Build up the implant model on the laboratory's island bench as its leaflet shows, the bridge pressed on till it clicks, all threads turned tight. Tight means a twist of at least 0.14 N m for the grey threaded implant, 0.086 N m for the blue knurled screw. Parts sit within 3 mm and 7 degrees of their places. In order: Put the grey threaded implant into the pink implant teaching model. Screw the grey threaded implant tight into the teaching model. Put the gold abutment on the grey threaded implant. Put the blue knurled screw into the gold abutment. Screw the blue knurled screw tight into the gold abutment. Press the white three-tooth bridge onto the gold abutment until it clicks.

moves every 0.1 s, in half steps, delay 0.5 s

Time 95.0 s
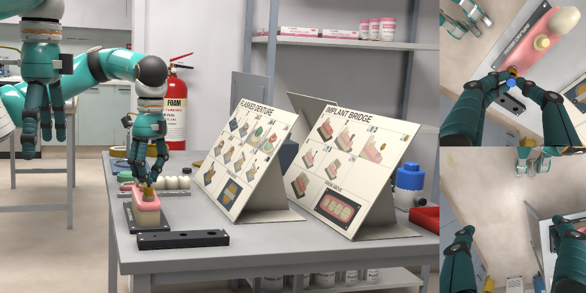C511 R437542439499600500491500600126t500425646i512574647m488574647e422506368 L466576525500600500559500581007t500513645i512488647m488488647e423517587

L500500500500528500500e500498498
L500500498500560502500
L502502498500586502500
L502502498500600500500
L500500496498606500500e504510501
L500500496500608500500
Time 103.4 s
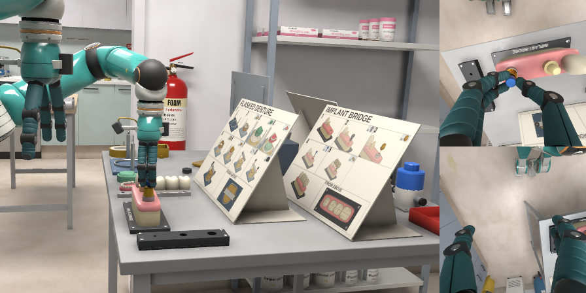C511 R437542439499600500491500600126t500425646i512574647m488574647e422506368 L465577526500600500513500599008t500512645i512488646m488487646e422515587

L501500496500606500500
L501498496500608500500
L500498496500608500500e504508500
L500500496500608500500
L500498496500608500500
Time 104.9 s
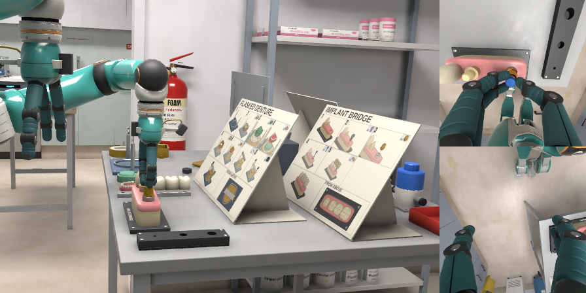C511 R437542439499600500491500600126t500425646i512574647m488574647e422506368 L466577524500600500505500400008t500512645i512488646m488487647e427526588

L498500502500606502500e502510502
L500500502500606502500
L500498502500608500500
L500500504498608500500e500512504
L500500502500608500500
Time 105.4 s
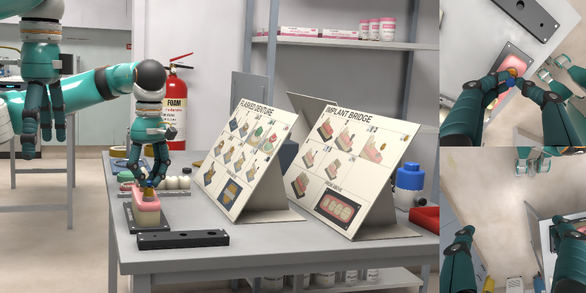C511 R437543439499600500491500600126t500425646i512574647m488574647e422506368 L465577524500600500419500442008t500512645i512488646m488487647e428530589

L502498502500598500500
L502500502500584500500
L502500502500560500500e500500500
L502498500500528500500
hold
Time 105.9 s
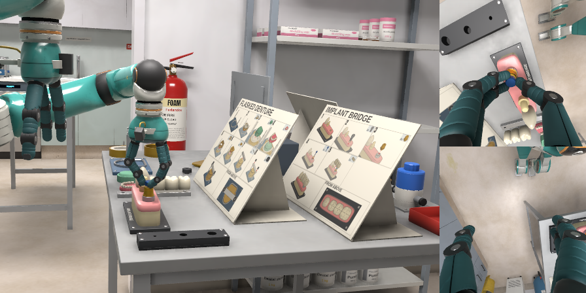C511 R437542439499600500491500600126t500425646i512574647m488574647e422506368 L465578525500600500407500536008t500512645i512488646m488487647e428533589

hold
hold
L500500500500496500500t500494497i500504498m500505498
L500500500500490500500t500499500i500501500m500501500
L500498500500476500500t500501500i500498500m500498500
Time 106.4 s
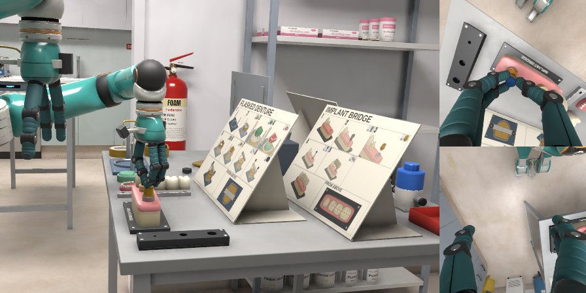C511 R437543439499600500491500600126t500425646i512574647m488574647e422505368 L465578525500600500432500573008t500512645i512488646m488487647e428534589

L500498498500458500500t500503500i500497500m500497500
L500500498500430500500t500504500i500496500m500496500
L498500496500404500500i500496500m500496500
L498500496500394500500t500503500i500497500e496484499
L500500498500392500500m500499500
L500500498500392500500
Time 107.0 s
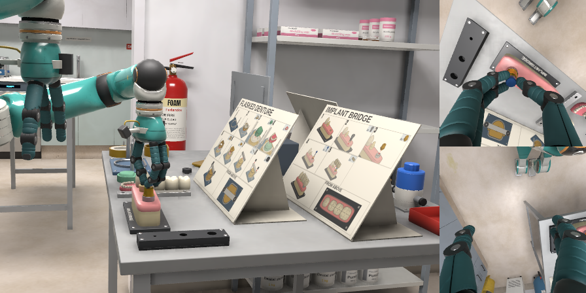C511 R437542439499600500491500600126t500425646i512574647m488574647e422505368 L465577525500600500416500554013t500515646i512486646m488485647e428533589

L500500498500392500500
L502500498500390500500e498486496
L504500498500390500500
L502500498500390500500
L502500498500392500500e496482497
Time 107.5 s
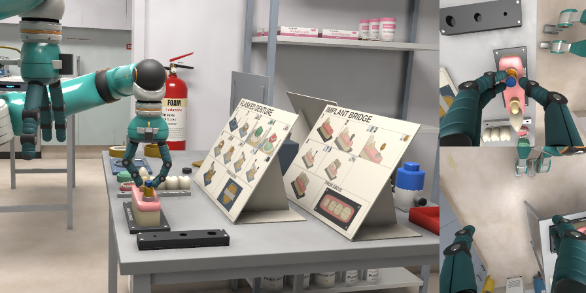C511 R437542439499600500491500600126t500425646i512574647m488574647e422506368 L465577524500600500408500461020t500519646i512482646m488482647e428530589

L504500500500392500500
L504498500500392500500
L502500502500392500500
L502500502500390500500e494484499
L502500502500390500500
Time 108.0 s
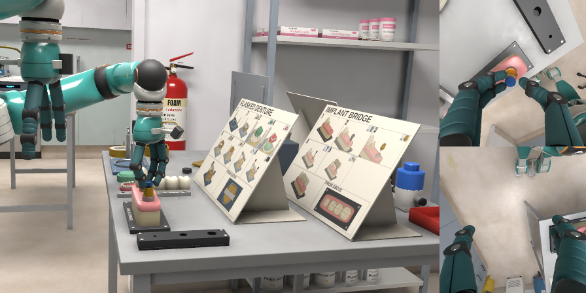C511 R437542439499600500491500600126t500425646i512574647m488574647e422506368 L465577524500600500474500403020t500519646i512482646m488482647e427527588

L502498502502392500500
L502500502502392500500
L502500502500390500500e494486499
L500500504500390500500
L499500504500390500500
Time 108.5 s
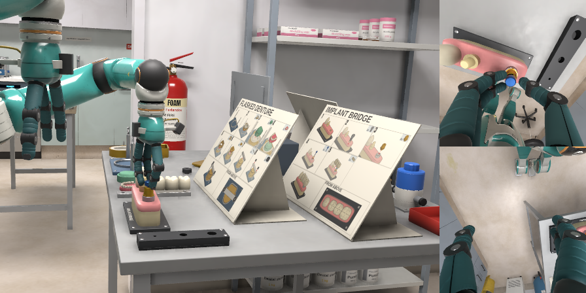C511 R437542439499600500491500600126t500425646i512574647m488574647e422506368 L466577524500600500575500434020t500519646i512482646m488482647e426523588

L499500504500392500500e492484499
L500500502502392500500
L498500502502392500500
L498500500500390500500
L496500502500392500500e490482499
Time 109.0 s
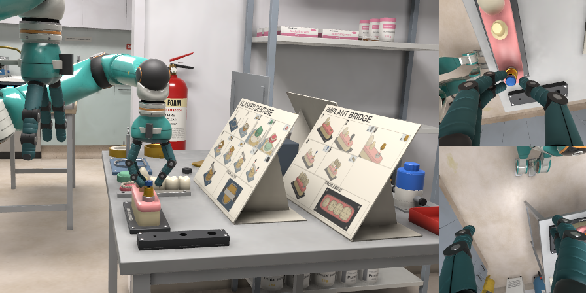C511 R437542438499600500491500600126t500425646i512574647m488574647e422506368 L466577525500600500598501518020t500519646i512482646m488482647e425520587

L496500502500394500500
L498500500500408500500
L498500500500424500500
L500500500500456500500
L500500500
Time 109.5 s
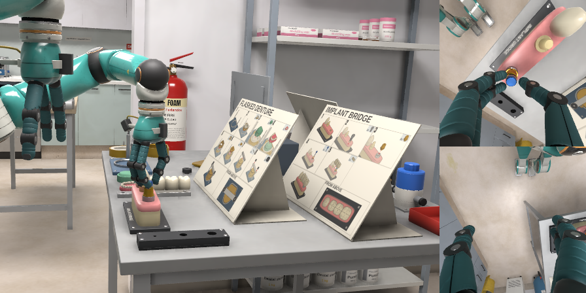C511 R437542439499600500491500600126t500425646i512574647m488574647e422506368 L466577525499600500537500593020t500519646i512482646m488482647e423516587

L500500500500498500500
hold
Lt500495500i500504500m500505500
Lt500494500i500505500m500506500
hold
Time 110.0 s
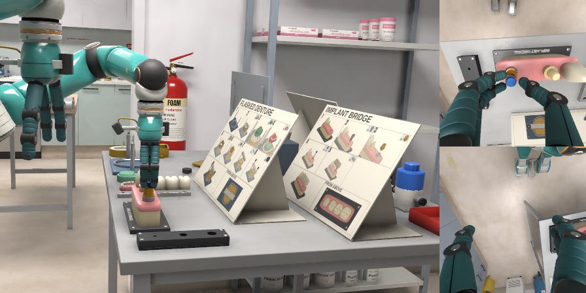C511 R437542439499600500491500600126t500425646i512574647m488574647e422506368 L465577526500600500484500599020t500519646i512482646m488482647e422514586

Lt500494500i500505500m500506500
Lt500498499i500501500m500502499
Lt500494497i500504498m500505497
Lt500489495i500508497m500509496
Lt500487494i500510496m500511496
L500500500500504500500
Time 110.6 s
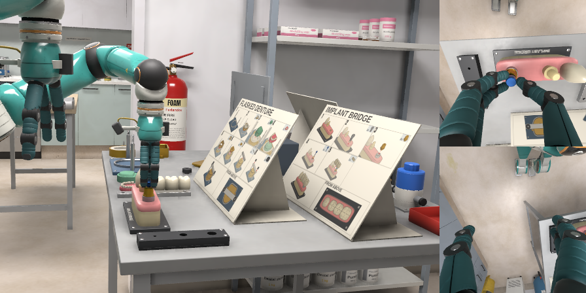C511 R437542439499600500491500600126t500425646i512574647m488574647e422506368 L465577526500600500484500599009t500513646i512486647m488487647e422514586

L500500500500530500500t500487494
L502500500500558500500
L502500500500582500500e504506500
L502500498500598500500
L502500498500606500500
L502500498500608500500
L502500498500608500500e506510499
L501500496500608500500
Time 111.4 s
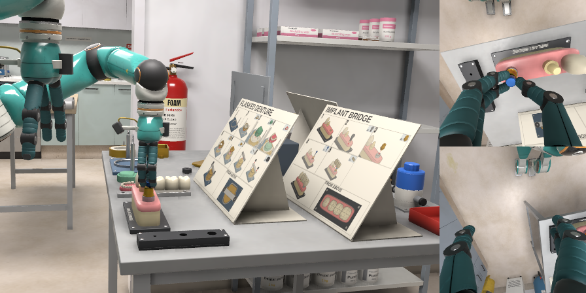C511 R437542439499600500491500600126t500425646i512574647m488574647e422506368 L465577526500600500512500599008t500512645i512487646m488488647e422516587

L501500496500608500500
L501500496500608500500
L500500496500608500500e506512501
L500500496500608500500
L500500496500608500500
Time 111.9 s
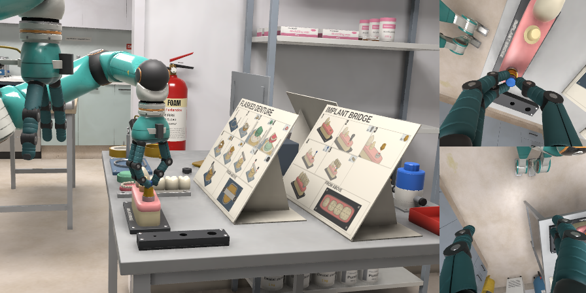C511 R437543438499600500491500600126t500425646i512574647m488574647e422506368 L466577525500600500593500536008t500512645i512487646m488488647e424519587

L498500496500606500500e502508502
L498500496500608500500
L498500498500608500500
L498500498498606500500
L496500499498608500500e502510502
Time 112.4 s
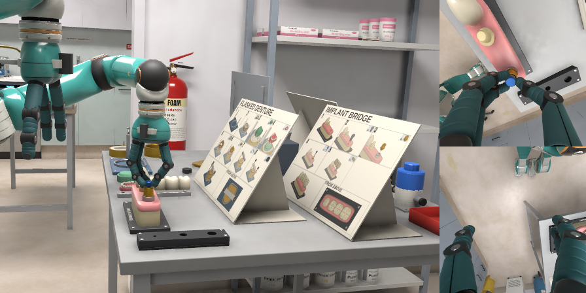C511 R437542439499600500491500600126t500425646i512574647m488574647e422506368 L466578524500600500586500450007t500512645i512487646m488488647e426523587

L496500499500608500500
L498500498500606500500
L498500500500606500500
L498500500500608500500e504510500
L498500500500608500500
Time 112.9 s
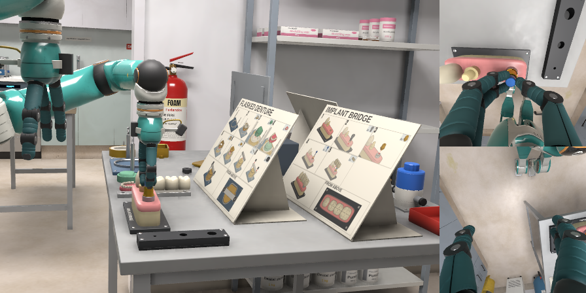C511 R437542439499600500491500600126t500425646i512574647m488574647e422506368 L465578524500600500505500400007t500512645i512487646m488488647e427526588

L498500502500608502500
L498500502500608502500e502510502
L500500502500608500500
L500500502500608500500
L500500502500604500500
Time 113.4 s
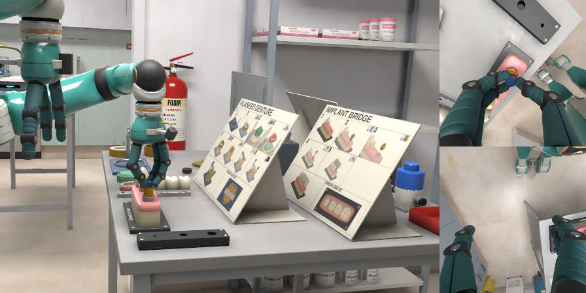C511 R437542439499600500491500600126t500425646i512574647m488574647e422506368 L465578524500600500419500441007t500512645i512487646m488488647e428530589

L502500502500592502500t500489495i500510496e502506500
L500500500500574502500
L500500500500544500500
hold
hold
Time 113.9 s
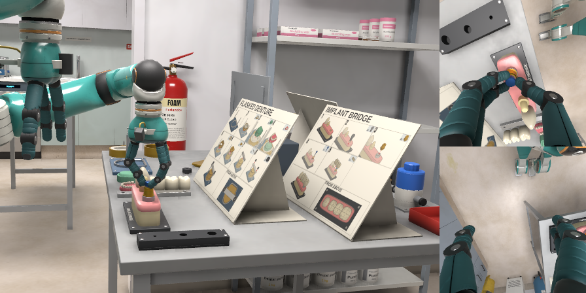C511 R437542439499600500491500600126t500425646i512574647m488574647e422506368 L465578525500600500406500535007t500512645i512487646m488488647e428533589

hold
L500500498500496500500t500494498i500505498m500505498
L500498498500492500500t500500501i500501500m500501500
L500498498500476500500t500501500i500498500m500498500
L498500498500458500500t500502499i500497500m500497500
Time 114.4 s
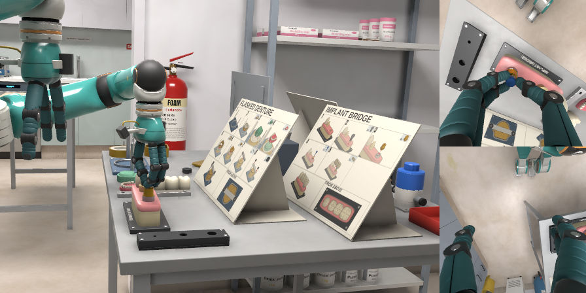C511 R437542439499600500491500600126t500425646i512574647m488574647e422506368 L465578525500600500431500572007t500512645i512488646m488488647e428534589

L498500498500430500500t500503499i500496500m500496500
L498500498500404500500t500503499i500496500m500496500e496488500
L500498498500392500500t500503500i500498500
L500498496500392500500
L501500496500392500500i500499500e498484496
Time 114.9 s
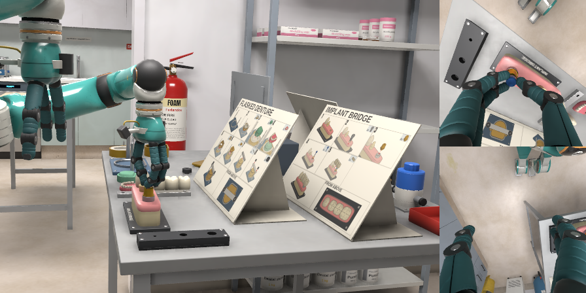C511 R437542439499600500491500600126t500425646i512574647m488574647e422506368 L465578525500600500422500563011t500514646i512487646m488486647e428533589

L502500498500392500500t500501500
L502498498500392500500
L502500498500392498500
L504500498500392498500e496486499
L504500500500392500500
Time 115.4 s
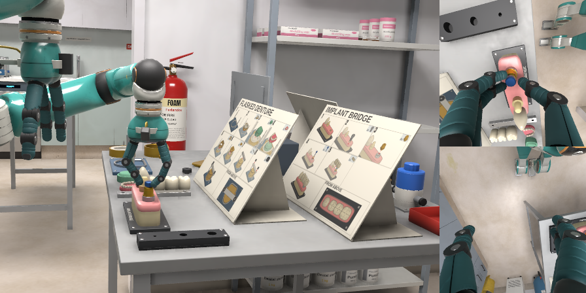C511 R437543439499600500491500600126t500425646i512574647m488574647e422506368 L464578524500600500402500479018t500518645i512483646m488482647e428530589

L504500500500392500500
L502500500500392500500e494482499
L502500502500392500500
L502498502500390500500
L502500502500390500500
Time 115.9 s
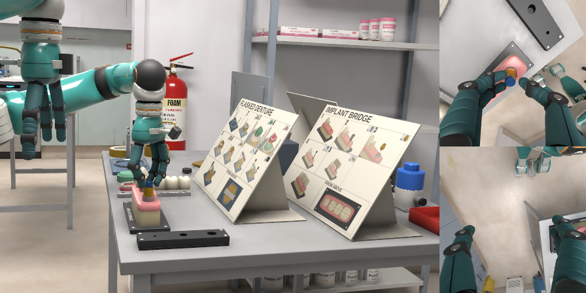C511 R437543439499600500491500600126t500425646i512574647m488574647e422506368 L465577524500600500465500406020t500519645i512482646m488482647e427527588

L502500502500392500500e494482497
L502502504500392500500
L502498504500392498500
L500500504502390500500
L498500502500390500500
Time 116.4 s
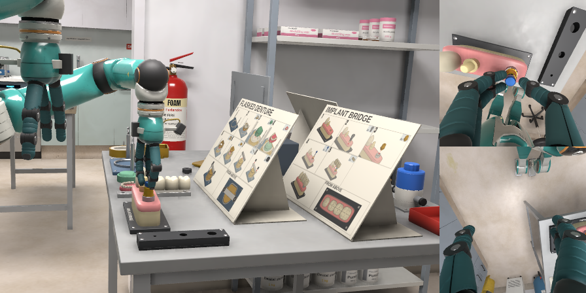C511 R437543439499600500491500600126t500425646i512574647m488574647e422506368 L466577524500600500568500427020t500519645i512482646m488482647e426524587

L498500502500392500500e494484497
L498500502500392500500
L498500502500392500500
L498500502500392500500
L498500502500392500500e492482497
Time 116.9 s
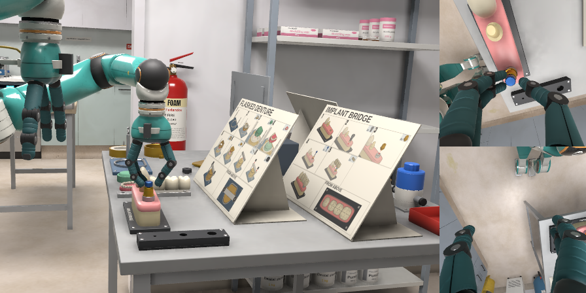C511 R437542439499600500491500600126t500425646i512574647m488574647e422506368 L466577525500600500598500518020t500519645i512482646m488482647e425520587

L496500502500394500500
L498500500500406500500
L498500500500426500500
L500500500500456500500
hold
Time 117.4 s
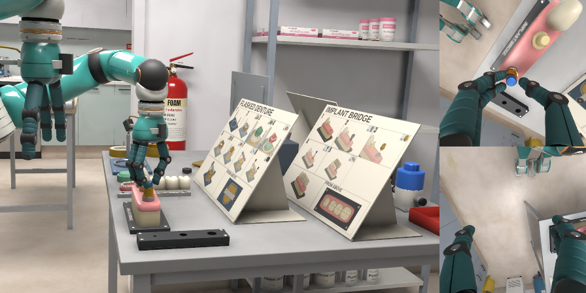C511 R437542439499600500491500600126t500425646i512574647m488574647e422506368 L466577525500600500547500588020t500519645i512482646m488482647e423516587

L500500500
hold
Lt500497500i500504500m500505499
Lt500496500m500506499
Li500504500
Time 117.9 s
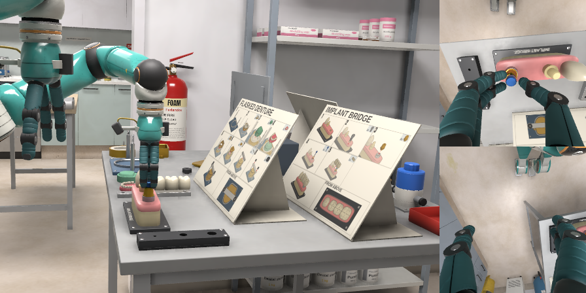C511 R437542439499600500491500600126t500425646i512574647m488574647e422506368 L465577526500600500484500599020t500519645i512482646m488482647e422514586

Lt500496500i500504500m500505500
Lt500496500i500505500m500499500
Lt500501500i500501500m500501500
Lt500496498i500503498m500504498
Lt500492496i500506497m500509497
L500500500500504500500m500508497
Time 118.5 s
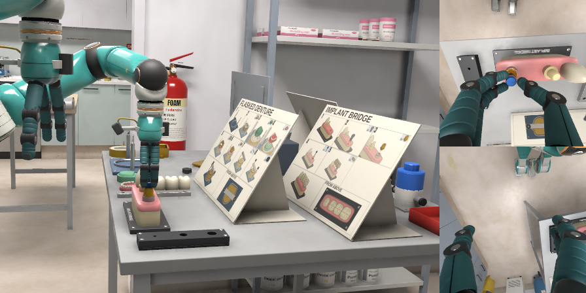C511 R437542438499600500491500600126t500425646i512574647m488574647e422506368 L465577525500600500484500599012t500515645i512486647m488486647e422514586

L500500500500528500500
L502500500500558500500e502502500
L502500500500584500500i500506498
L502500500500598500500
L504500500500604500500t500492497m500507497
L504500498500606500500t500490496i500507497m500508497
L502500498500608500500t500489496i500508497m500509497e506510499
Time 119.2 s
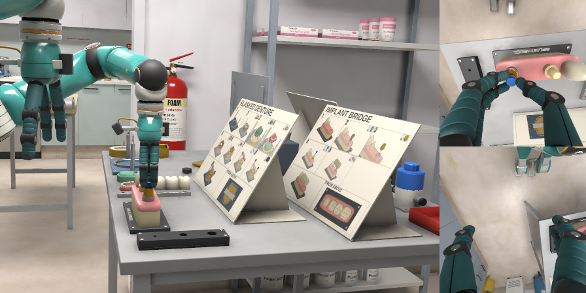C511 R437542439499600500491500600126t500425646i512574647m488574647e422506368 L465578525500600500498500600009t500513644i512487646m488488646e422515586

L501500496500608500500
L501498496500608500500t500490496
L501500496500606500500
L501500496500608500500e506510499
L500500496500608500500
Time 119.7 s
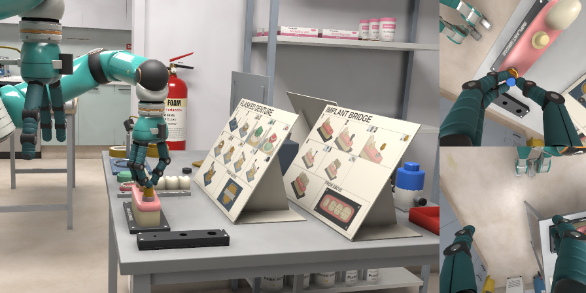C511 R437542439499600500491500600126t500425646i512574647m488574647e422506368 L466578525500600500579500562008t500513644i512488646m488488646e424519587

L500500496500608500500
L498500496500606500500
L498500496500608500500e502510504
L498500496500608500500
L498500496500608500500
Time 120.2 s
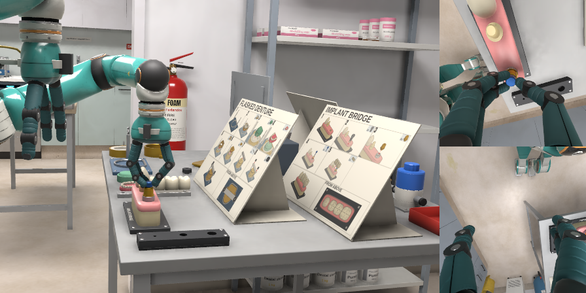C511 R437542439499600500491500600126t500425646i512574647m488574647e422506368 L466578525500600500594500467008t500513645i512487646m488488646e426522587

L498500498498608500500e502510502
L496500499500608500500
L496500499500608500500
L498500500500608502500
L498500500500606502500e502508502
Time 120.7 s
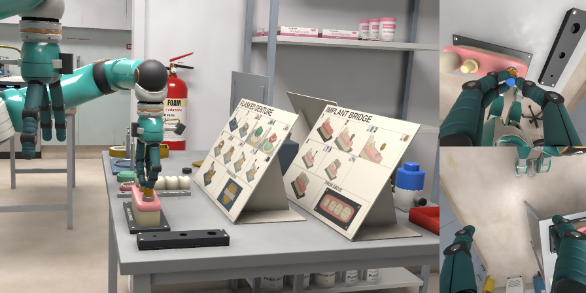C511 R437542439499600500491500600126t500425646i512574647m488574647e422506368 L466578524500600501525500403008t500512644i512487646m488487646e427526588

L498500500500608500500
L498500500500608500500m500510496
L498500502500608500500
L498500502500608502500e502512502
L500500502500608502500
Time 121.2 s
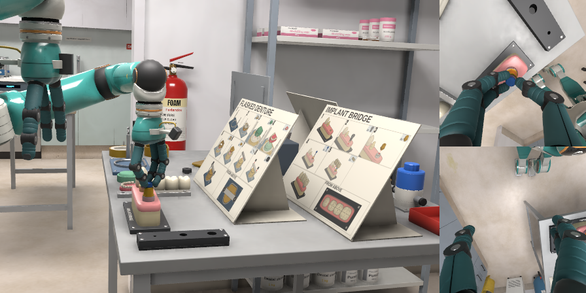C511 R437542439499600500491500600126t500425646i512574647m488574647e422506368 L465578524500600500432500427008t500512645i512487646m488487646e428529588

L500500502500606502500
L500500502500594500500e500506502
L500500500500574500500
L500500500500542500500
hold
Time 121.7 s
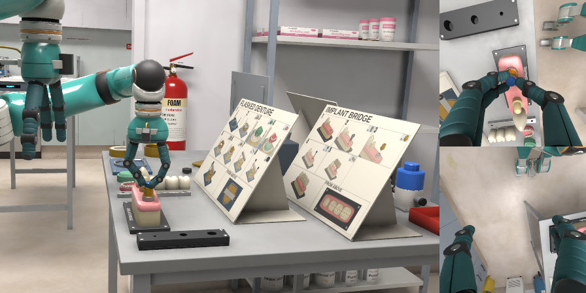C511 R437543439499600500491500600126t500425646i512574647m488574647e422506368 L465578525500600500401500516008t500512645i512487646m488488646e428532589

hold
L500500498500500500500
Lt500493497i500506498m500508497
L500500500500498500500t500497499i500502499m500503499
L500500500498492500500t500501500i500499500m500499500
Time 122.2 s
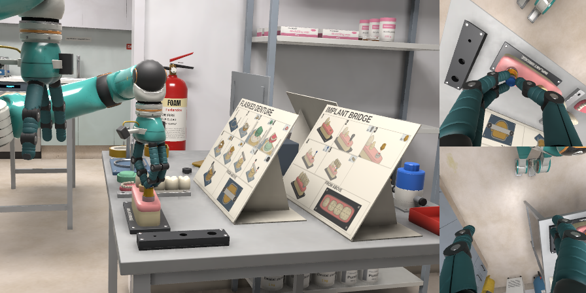C511 R437542439499600500491500600126t500425646i512574647m488574647e422506368 L465578525500600500431500572008t500513645i512488646m488488646e428534589

L498500498498476498500t500502500i500498500m500498500
L498500498500456498500t500503500i500496500m500496500
L498500498500428498500t500503500
L498500498500406498500i500497500e496484499
L500500498500394498500t500501500m500499500
L500498496500394498500
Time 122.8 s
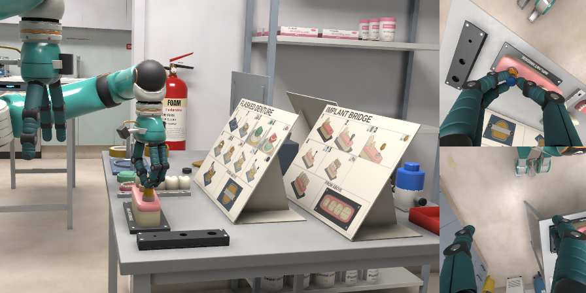C511 R437542439499600500491500600126t500425646i512574647m488574647e422506368 L465578525501600499426501567011t500515645i512487646m488486647e428534590

L500500496500392498500m500499500
L501500496500392498500t500501500e499484494
L502500498500392498500
L504498498502392498500i500499500
L504500498502392498500t500501500
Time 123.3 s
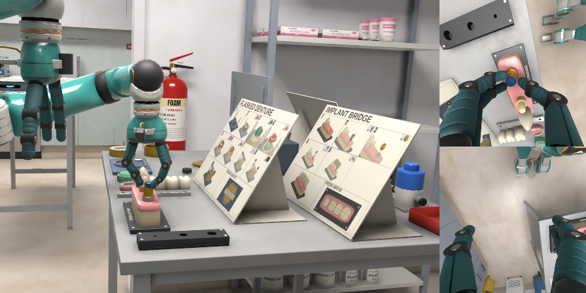C511 R437542439499600500491500600126t500425646i512574647m488574647e422506368 L464578524502600501402503480017t500517645i512483646m488483647e428531589

L504500498502394498500e503484490
L504500500502392498500
L504500500502392500500
L502502502500392500500e499488494
L502500502500394500500
